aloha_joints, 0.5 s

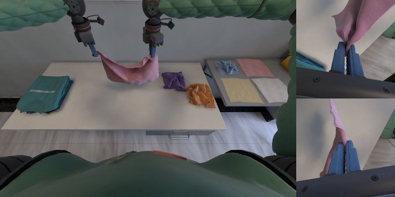R joints 102 34 -96 117 98 -86 143, 649 -20 1228, 0 0 -100, -87 -49 0, 5. L joints 103 61 -97 121 97 -90 -6, 653 286 1231, 0 0 -100, -91 -41 0, 5. Torso joints 831. Base. Head 0 56. Camera 136 3 1578, 55 0 -83, 0 -100 0
[1.792, 1.065, -1.698, 2.119, 1.692, -1.567, -0.099, 0.05, 1.777, 0.586, -1.682, 2.037, 1.717, -1.498, 2.496, 0.04, 0.831, 0.000, 0.000, 0.000, -0.001, 0.979]

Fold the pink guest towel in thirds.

[1.790, 1.087, -1.695, 2.115, 1.689, -1.573, -0.126, 0.03, 1.777, 0.601, -1.681, 2.043, 1.716, -1.501, 2.490, 0.02, 0.831, 0.000, 0.000, 0.000, 0.000, 0.978]
